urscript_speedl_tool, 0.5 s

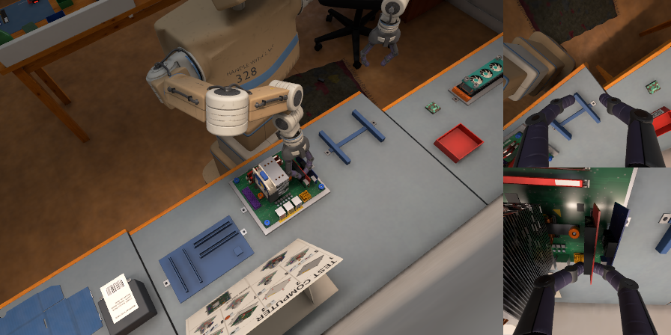R 79 962 482, 18 95 -27, 83 0 55, 6, tips 0 -10 145, 0 13 146. L 353 876 854, 0 100 1, 100 0 -3, 37, tips 0 27 146, 0 -27 146. Base. Camera 1866, -7 88 47, 100 8 0

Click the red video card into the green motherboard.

speedl(in_tool([0.007, -0.002, 0.026, 0.00, 0.00, 0.00]), a=5) # right
rq_move(255) # right
set_thumb([0.000, 0.000, 0.000]) # right
set_index([0.000, 0.000, 0.000]) # right
speedl(in_tool([0.000, 0.000, 0.000, 0.00, 0.00, 0.00]), a=5) # left
rq_move(180) # left
set_thumb([0.000, 0.000, 0.000]) # left
set_index([0.000, 0.000, 0.000]) # left
set_base([0.000, 0.000, 0.000])
